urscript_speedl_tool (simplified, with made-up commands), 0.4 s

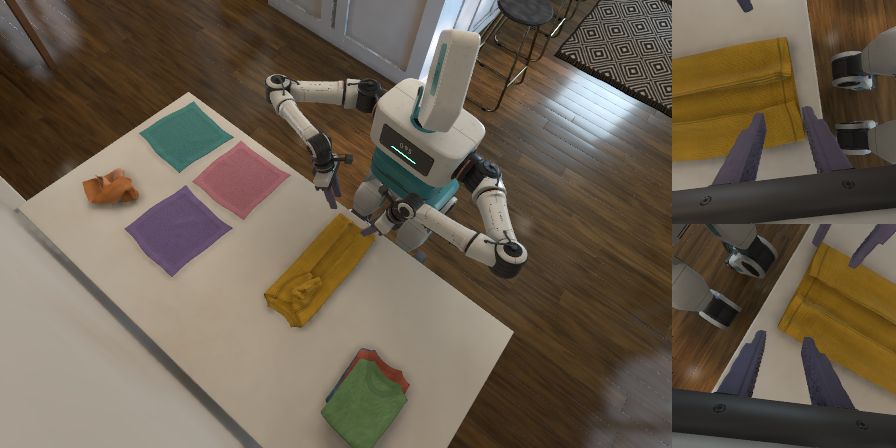R 106 1229 760, 28 95 -16, -28 -8 -96, 44. L 224 1250 664, -33 92 18, 62 7 78, 46. Base. Camera 2128, 8 88 47, 100 -9 0

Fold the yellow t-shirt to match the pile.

right: speedl(in_tool([0.044, 0.020, 0.068, -0.20, 0.17, 0.52]), a=5)
right: rq_move(167)
left: speedl(in_tool([-0.016, 0.003, -0.003, 0.00, 0.14, -0.01]), a=5)
left: rq_move(164)
set_base([0.000, 0.000, 0.000])
